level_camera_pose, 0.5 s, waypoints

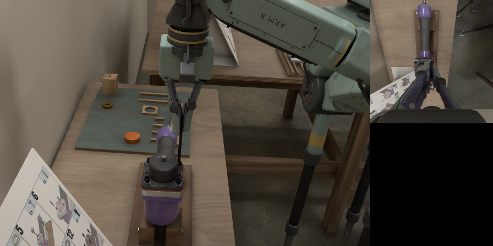R 20 403 665, 0 100 0, 100 0 0, 4. Camera 666, 3 52 85, 100 -6 0
R505601416500600500600500500004

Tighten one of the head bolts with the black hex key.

R504602416500600500582500557000
